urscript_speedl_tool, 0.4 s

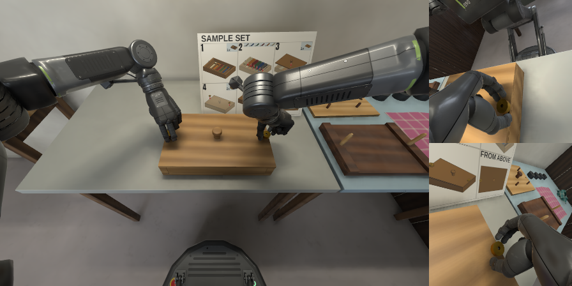R 171 396 337, 0 100 -1, 84 1 55, 34, tips 14 22 124, 23 71 125, 6 72 125, -10 41 61, -21 39 56. L -156 395 337, 0 100 -1, -54 0 84, 32, tips 16 -23 124, 24 -70 125, 6 -70 126, -10 -41 61, -21 -39 56. Base. Head 0 43. Camera 471, 0 80 60, 100 0 0

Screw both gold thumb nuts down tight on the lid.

speedl(in_tool([0.000, 0.000, 0.000, 0.00, 0.00, 0.00]), a=5) # right
rq_move(191) # right
set_thumb([0.003, 0.013, 0.000]) # right
set_index([0.001, -0.013, 0.001]) # right
set_middle([0.001, -0.008, 0.000]) # right
set_ring([-0.003, 0.004, 0.011]) # right
set_little([-0.001, -0.001, 0.003]) # right
speedl(in_tool([0.000, 0.000, 0.000, 0.00, 0.00, 0.00]), a=5) # left
rq_move(195) # left
set_thumb([-0.003, -0.012, 0.000]) # left
set_index([0.000, 0.010, 0.000]) # left
set_middle([0.002, 0.013, 0.000]) # left
set_ring([0.000, -0.004, 0.010]) # left
set_little([-0.001, 0.000, 0.007]) # left
set_base([0.000, 0.000, 0.000])
set_head([0.00, 0.00])
